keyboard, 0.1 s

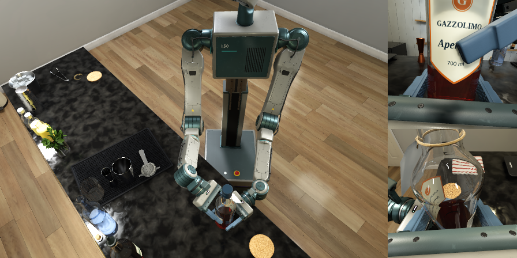R 62 1003 363, 70 50 -51, -59 0 -81, 76. L 49 1068 355, -81 0 -59, -59 0 81, 76. Camera 1168, -5 79 61, 100 6 0

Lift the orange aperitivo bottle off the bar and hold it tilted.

R> z31 L> x10
